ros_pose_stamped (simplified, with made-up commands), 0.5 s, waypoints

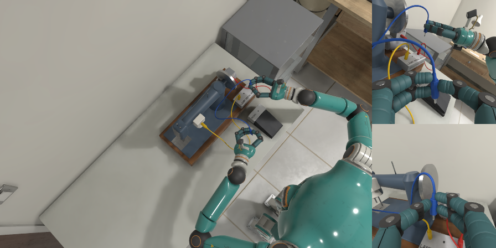R 568 -269 1040, 93 35 -15, 34 -94 -5, 5, tips 0 -12 145, 12 9 146, -12 11 146. L 447 -110 1001, 33 -90 -27, -83 -42 36, 6, tips 0 13 129, 12 -10 130, -12 -10 130. Base. Camera 355 323 2295, 24 -20 -95, -75 -66 -6
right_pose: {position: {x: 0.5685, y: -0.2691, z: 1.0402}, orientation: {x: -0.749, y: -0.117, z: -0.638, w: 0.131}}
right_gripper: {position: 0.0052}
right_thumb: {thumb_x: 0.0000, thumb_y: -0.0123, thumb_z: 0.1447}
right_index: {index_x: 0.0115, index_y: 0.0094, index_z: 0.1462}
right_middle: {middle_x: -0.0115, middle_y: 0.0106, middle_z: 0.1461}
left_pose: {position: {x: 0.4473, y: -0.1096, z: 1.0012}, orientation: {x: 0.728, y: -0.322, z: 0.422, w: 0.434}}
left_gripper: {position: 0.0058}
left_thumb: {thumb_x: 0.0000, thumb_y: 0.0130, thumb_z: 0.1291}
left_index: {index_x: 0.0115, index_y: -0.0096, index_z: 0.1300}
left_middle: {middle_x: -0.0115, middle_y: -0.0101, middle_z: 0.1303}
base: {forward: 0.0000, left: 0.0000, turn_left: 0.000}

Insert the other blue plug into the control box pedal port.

right_pose: {position: {x: 0.5765, y: -0.2729, z: 0.9654}, orientation: {x: -0.708, y: -0.001, z: -0.706, w: 0.004}}
right_gripper: {position: 0.0000}
right_thumb: {thumb_x: 0.0000, thumb_y: 0.0012, thumb_z: 0.1387}
right_index: {index_x: 0.0115, index_y: -0.0002, index_z: 0.1417}
right_middle: {middle_x: -0.0115, middle_y: 0.0009, middle_z: 0.1416}
left_pose: {position: {x: 0.4589, y: -0.1527, z: 0.9827}, orientation: {x: 0.562, y: -0.427, z: 0.561, w: 0.433}}
left_gripper: {position: 0.0000}
left_thumb: {thumb_x: 0.0000, thumb_y: 0.0041, thumb_z: 0.1241}
left_index: {index_x: 0.0115, index_y: -0.0031, index_z: 0.1271}
left_middle: {middle_x: -0.0115, middle_y: -0.0024, middle_z: 0.1264}
base: {forward: 0.0001, left: 0.0001, turn_left: 0.000}
